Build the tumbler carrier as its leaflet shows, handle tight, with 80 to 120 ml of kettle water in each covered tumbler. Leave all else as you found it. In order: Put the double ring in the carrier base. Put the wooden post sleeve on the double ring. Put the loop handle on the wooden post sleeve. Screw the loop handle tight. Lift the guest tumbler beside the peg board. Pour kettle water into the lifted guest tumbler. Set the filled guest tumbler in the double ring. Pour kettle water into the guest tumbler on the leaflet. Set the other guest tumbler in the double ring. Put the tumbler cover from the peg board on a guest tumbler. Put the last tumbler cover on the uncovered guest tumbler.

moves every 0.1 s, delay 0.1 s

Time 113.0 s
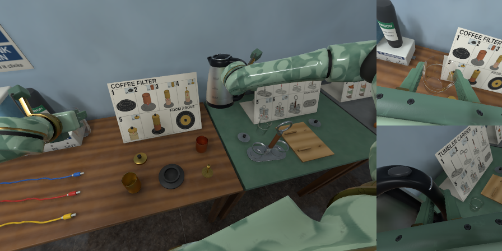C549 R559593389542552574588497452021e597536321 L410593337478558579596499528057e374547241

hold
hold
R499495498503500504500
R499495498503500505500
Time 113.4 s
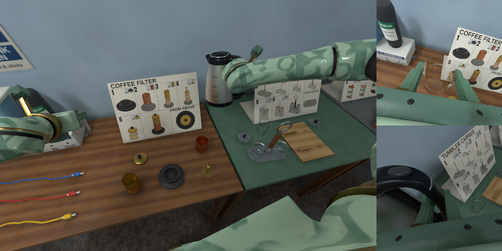C549 R558591389540552575589497454021e597536320 L410593337478558579596499528057e374547240

R499495498503500505500
hold
R499496498503500504500 B500500499
B501496494
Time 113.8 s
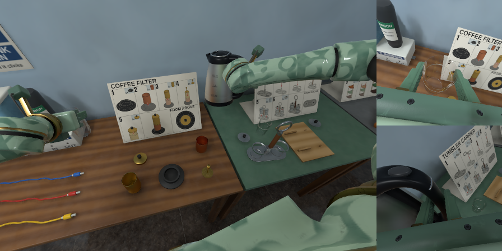C549 R558590389539552576589499455021e598536320 L410593337478558579596499528057e374547241

B503489483
B505480471
B506472459
B507465449
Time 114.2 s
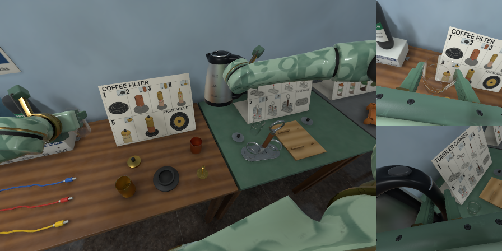C549 R558590389539552576589500455021e599536320 L410593337478557579596499527057e375547241

B508459440
B509455433
R500496498502500504500 B509451427
R500496498 B509448424
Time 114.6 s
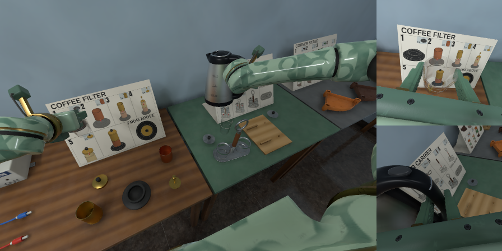C549 R558591389539552576589500454021e599536319 L410593337478558579596499528057e375547241

B509447423
B509448424
B509450427
B509454432
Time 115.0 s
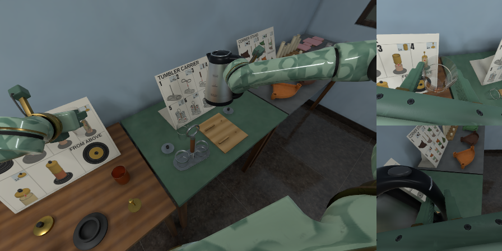C549 R558591389539552576589500454021e598536319 L410593337478558579596499528057e374547240

B509459439
R498495496502500504500 B507465448
B506471458
R497494496 B505479470
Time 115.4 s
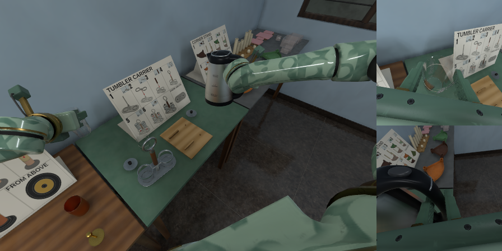C549 R558591389539552576589500454021e598536319 L410593336478558578596500528057e374547240

R496494497502500503500 B503488482
hold
hold
hold
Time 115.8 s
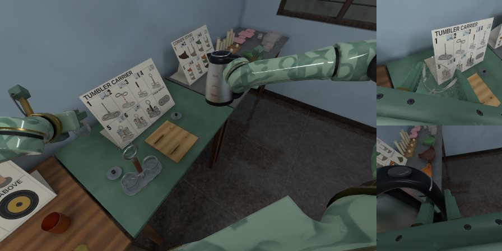C549 R558591389539553575589500454021e598536319 L410593336477558579596500528057e374547240

hold
hold
R500496498503500503500
hold
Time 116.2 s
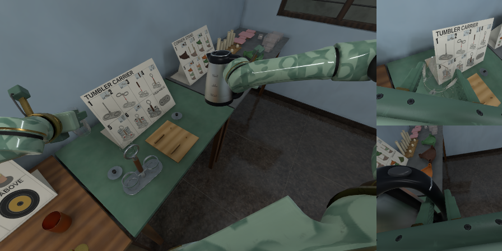C549 R558591389539553576589500454021e598536319 L410593337478558579596499528057e374547240

hold
hold
hold
R492492500502496503500 L509500502500503500500
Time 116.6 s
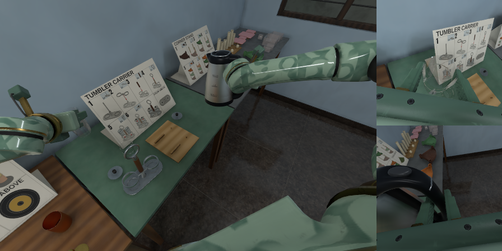C549 R558591389539552576589500454021e598536319 L410593337478558579596499528057e374547241

R484488503502492503500 L519501506500508500500
R475485505503487504500 L531502511500513501500
R471485506503484504500 L541502515501517500500
R469487505503482504500 L548503517501519500500
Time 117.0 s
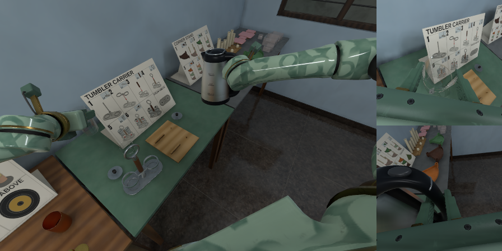C549 R552588391530552580594500465021e598535319 L417594340486558580599500517057e376548244

R470490503502482503500 L551503518500521501500
R471493501502482503500 L552503518500522501500
R472497499502482504500 L552503518500521500500
R473501498502482504500 L549503516500520500500
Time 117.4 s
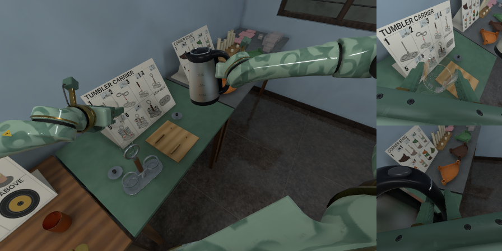C549 R539585394508551586600500491021e598535319 L439596349511558581599500487057e383548254

R473504497501481503500 L544502514501519500500
R474509495500482503500 L533501510501514500500
R474513494500482504500 L521500506500509500500
R474518493500482504500 L511499502500505500500
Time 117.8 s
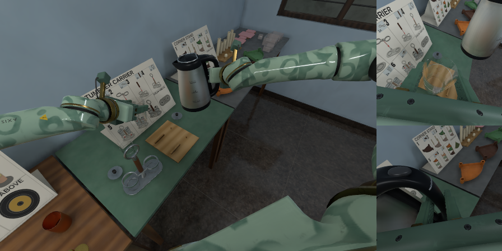C549 R528589394484550585598500518021e598536319 L457598356531557576592500462057e392546264

R474521491500482503500
R475515490501484499500
R477505490503486496500
R482489491505492492500
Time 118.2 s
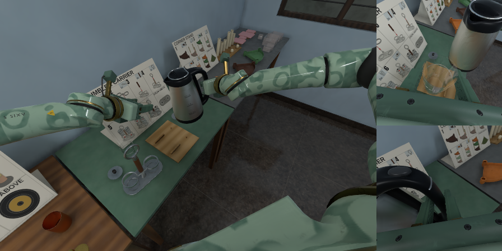C549 R517598391464550579590496543021e596540321 L460598357535558574591500458057e393544266

R487476491506497490500
R489470491507499489500e483476507
R489470491508500488500e481474507
R489470491508501487500e481482507
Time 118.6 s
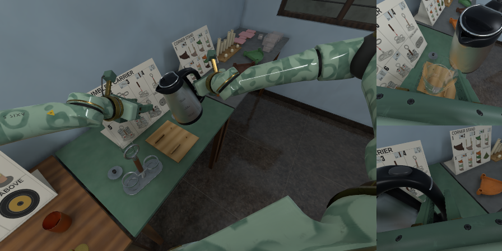C549 R511593389466548581584477549021e590534324 L460598357535557574591500458057e393544266

R488471490508501487500e481485505
R487472489508500487500e479485505
R487473490508500487500e478484504
R486473490509500487500e475486504
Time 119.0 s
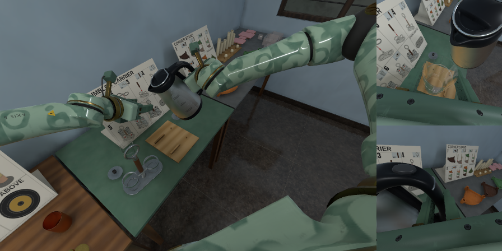C549 R505581386479543588575449542019e581527326 L460598357535557574591500458057e394545266

R486474490509501488500e476487503
R488476491507501490500e479489502
R492483493505500492500e484490500
R496488496504500496500e492495500
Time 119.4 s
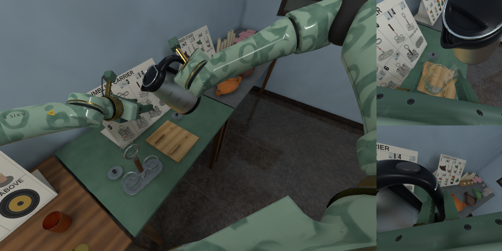C549 R499572382488535593563430535017e571521328 L460598357535558574591500458057e394544266

Re498499500
R500495498
R500496498499500501500
R500496497499500500500
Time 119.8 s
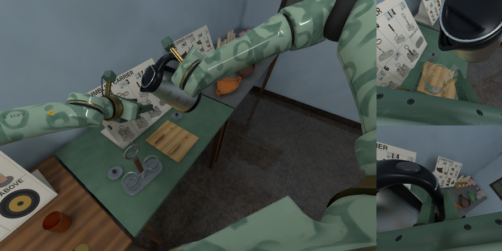C549 R498570382490533594559426532017e569519328 L460598357535557574591500458057e393544266

L500498498
R501497498500500501500
hold
L501498498
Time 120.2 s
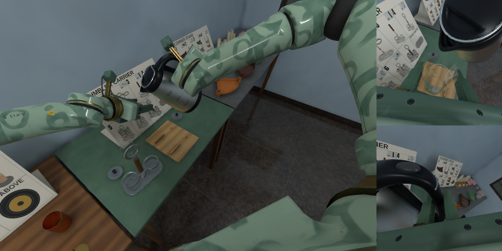C549 R498570382490534594558426533017e569519328 L460598357535557574591500458057e393544266

R500496497500500501500 L501497497
hold
hold
hold
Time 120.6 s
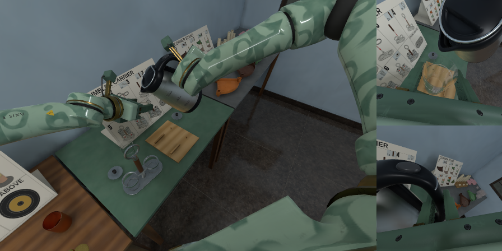C549 R498570382490534593558426533017e569518328 L460598357535557574591500458057e393544266

R498489496502498497500
R495483494505496493500
R493480492506495492500
R493480492506495493500
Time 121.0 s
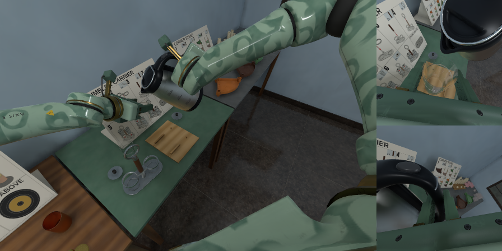C549 R497567381490532594552421533017e568517327 L460598357535557574591500458057e393544266

R493481492507495493500
R494482493507495493500
R495486494505497494500
R496489495504499496500
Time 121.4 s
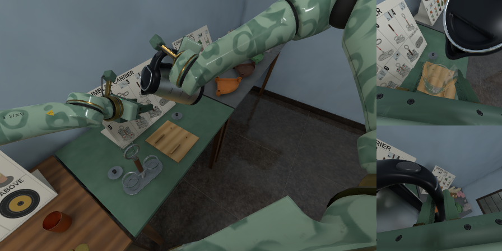C549 R494560378486525596539412529017e566513326 L460598357535557574591500458057e393544266

R497493496
R499495498
R500496499501500500500
R501496498
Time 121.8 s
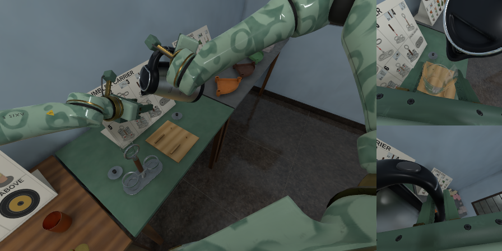C549 R493558378486523596535410526017e565512326 L460598357535557574591500458057e393544266

hold
hold
R499495497501500499500
R498493497502500498500
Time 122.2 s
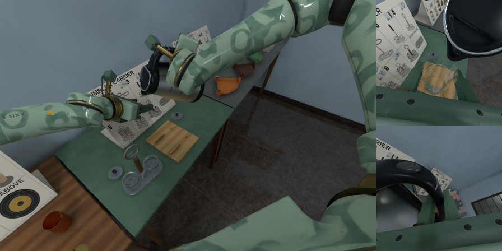C549 R493558378486523596535410526017e565512326 L460598357535557574591500458057e393544266

R498492497503500498500
R498492496503500498500
R498493496502500498500
R498494497501500498500
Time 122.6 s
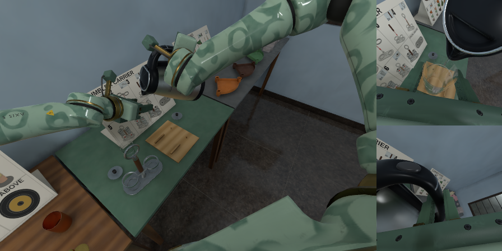C549 R492557377487521597531408524017e563511326 L460598357535557574591500458057e393544266

R499495497
hold
hold
R501496498502500500500
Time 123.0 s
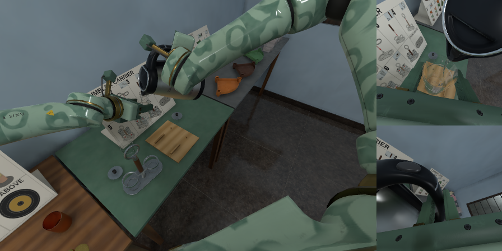C549 R491556377487521597530408524017e562510326 L460598357535557574591500458057e393544266

hold
hold
R500496498
hold
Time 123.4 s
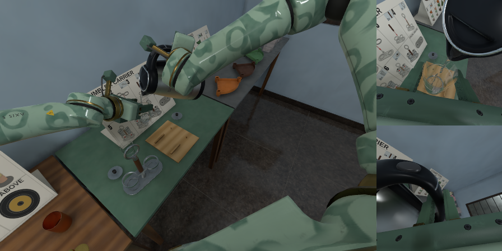C549 R491556377487520597530407523017e562510326 L460598357535557574591500458057e393544266

R500496497
R501495497
hold
hold
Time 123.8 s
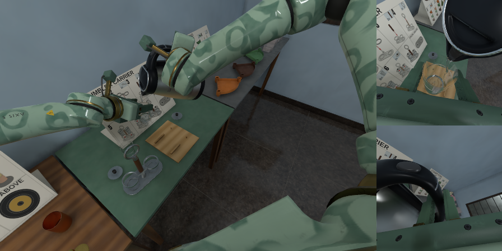C549 R491556377487520597530407523017e562510326 L460598357535557574591500458057e393544266

hold
hold
R498493496502500498500
R496491495503500496500
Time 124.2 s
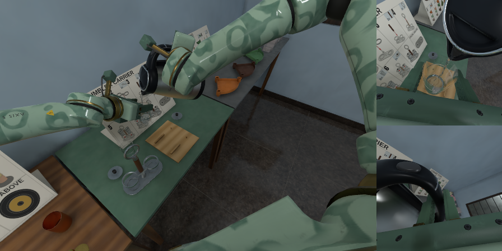C549 R492556377487520597530407523017e562510326 L460598357535557574591500458057e393544266

R496491495503500497500
hold
hold
R501497499
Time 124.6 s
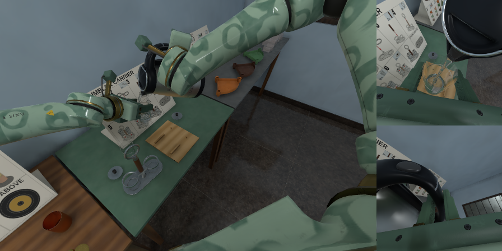C549 R490554376488518598526406521017e560509325 L460598357535557574591500458057e393544266

hold
hold
hold
hold
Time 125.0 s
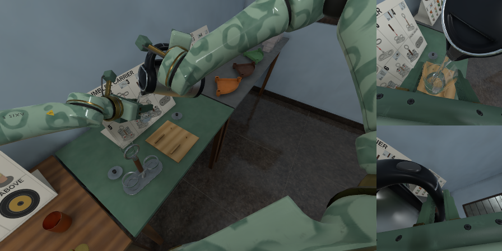C549 R490554376488518598526406521017e560509325 L460598357535557574591500458057e393544266

hold
hold
hold
hold
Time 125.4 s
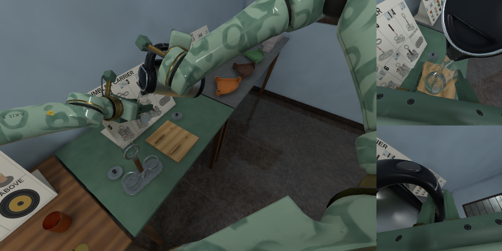C549 R490554376488518598526406521017e560509325 L460598357535557574591500458057e393544266

hold
hold
hold
hold
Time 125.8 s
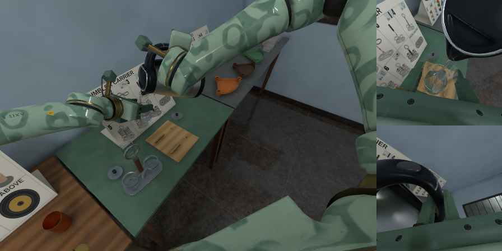C549 R490554376488518598526406521017e560509325 L460598357535557574591500458057e393544266

hold
hold
hold
hold
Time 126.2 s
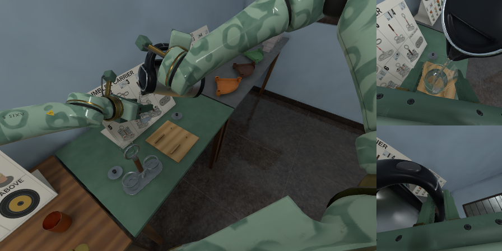C549 R490554376488518598526406521017e560509325 L460598357535557574591500458057e393544266

hold
R499495497501500499500
R499494497502500498500
R499494497
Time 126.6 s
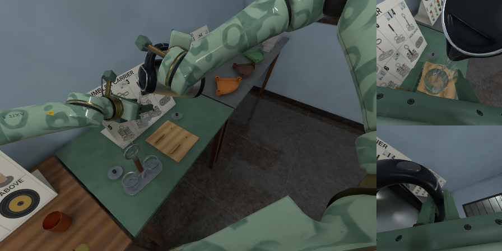C549 R490554376488519598525406521017e560509325 L460598357535557574591500458057e393544266

hold
hold
hold
hold
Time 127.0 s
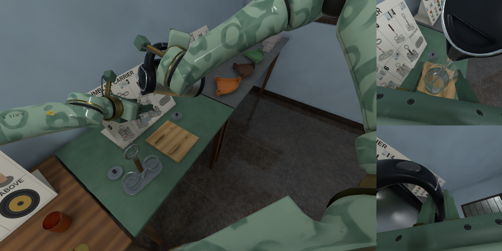C549 R490553376488518598524405520017e560509325 L460598357535557574591500458057e393544266

hold
hold
hold
hold
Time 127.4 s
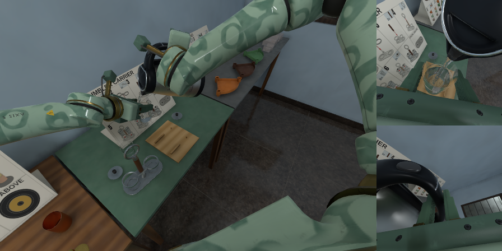C549 R490554376488518598524405520017e560509325 L460598357535557574591500458057e393544266

hold
hold
hold
hold
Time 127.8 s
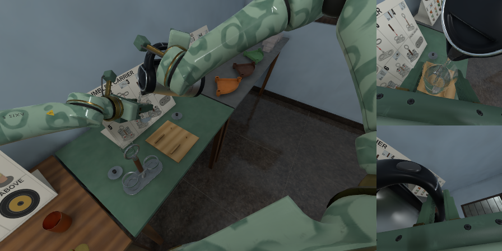C549 R490554376488518598524405520017e560509325 L460598357535557574591500458057e393544266

hold
hold
R501498498500500501500
R506504501498500505500
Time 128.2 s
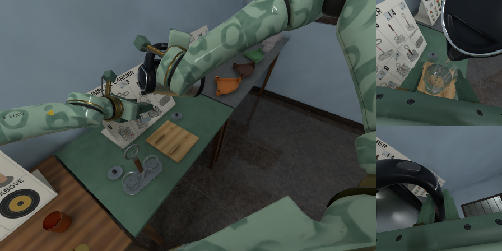C549 R490554376488518598524405520017e560509325 L460598357535557574591500458057e393544266

R511510504495500509500
R514516506493500512500
R514518506493500513500
R514520505493500514500
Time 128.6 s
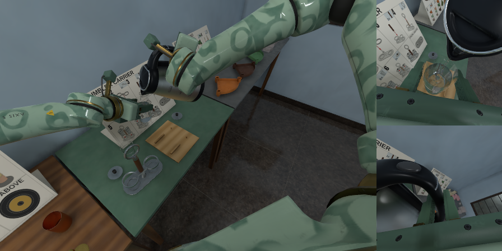C549 R493559378485524596537411527017e566512326 L460598357535557574591500458057e393544266

R513521504492500514500e525524502
R513521505491500515500e526529501
R515521506491500515500e526523498
R516520506491500516500
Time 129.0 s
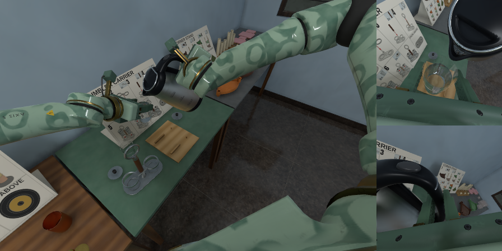C549 R499570381479532593555425538017e577523327 L460598357535557574591500458057e393544266

R516520506490500517500
R516521506490500518500 L500499498
R516522507490500519500
R515522507489500519500
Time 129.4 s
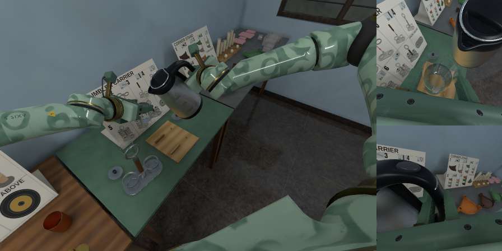C549 R506581385471538588570446547017e587531325 L460599357535557574591500458057e393545266

R514522506489500519500
R513522504489500520500
R512521503489500520500
R509517503490500518500
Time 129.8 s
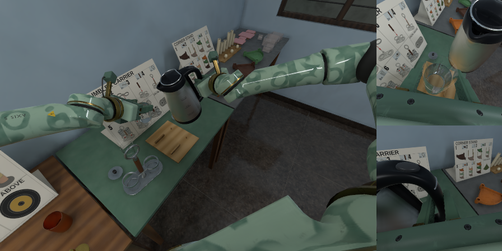C549 R512592389460542581580473553018e596538321 L460599357535558574591500458057e393545266

R506514501491500516500
R503509499493500512500
R502504498495500509500
hold
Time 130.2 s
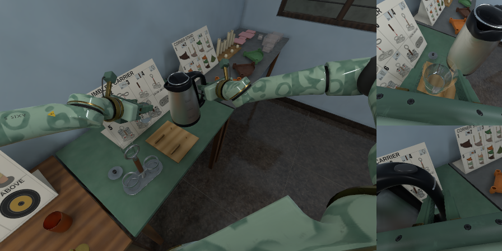C549 R515600390452543577583495555019e599544319 L460599357535558574591500458057e393545266

hold
hold
hold
L494502491501498500500
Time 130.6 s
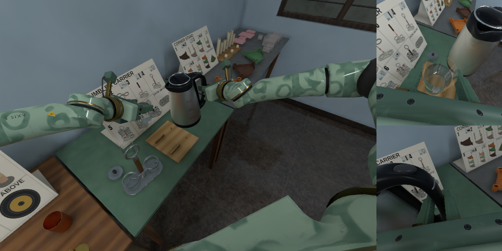C549 R515601391451543576584497555019e599545319 L460599357535557574591500458057e393545266

L487506483501496500500
L479512473500493499500
L472516466500491499500
L468520463501491499500
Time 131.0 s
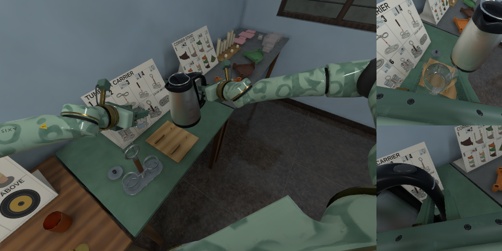C549 R515601391451543576583497555019e599545318 L455602350530557576593500463057e388550260

L466524462501492499500
L466528463500494499500
L468530465500496500500
L475534465500496500500
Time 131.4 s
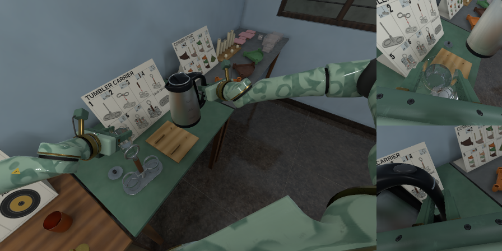C549 R515601391451543576583497555019e600545319 L441612335522557579597499474057e378560243

L483537464500495500500
L492538465500495499500
L499536467500495499500
L501528474500496500500
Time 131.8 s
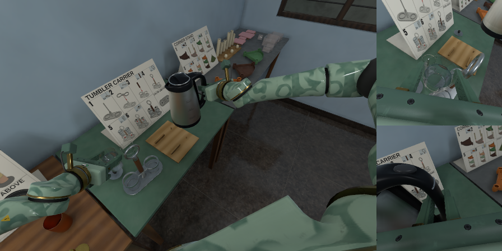C549 R515601391451543576583497555019e600544319 L433628320517557581598498481057e376570228

L501517483
L501508491500499500500
hold
L500499498
